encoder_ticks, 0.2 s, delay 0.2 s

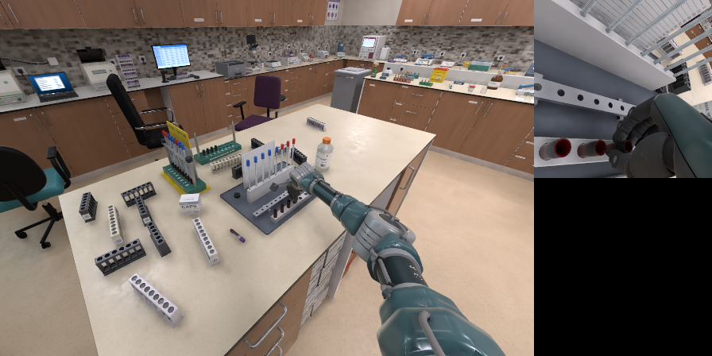R joints 55 46 -49 51 42 -51 16, 685 -483 49, -5 -19 -98, 97 -25 0, 6, tips 16 38 124, 22 59 123, 4 59 121, -12 69 122, -27 71 109. Torso joints 897. Base. Head -29 35. Camera 132 -48 655, 71 -39 -58, -48 -88 0
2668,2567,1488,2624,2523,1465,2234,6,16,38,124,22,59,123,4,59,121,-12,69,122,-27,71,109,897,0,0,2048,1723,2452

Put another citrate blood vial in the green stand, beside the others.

2673,2577,1478,2641,2528,1456,2244,0,16,49,121,21,55,122,5,55,119,-13,69,122,-28,71,109,898,0,0,2048,1724,2450
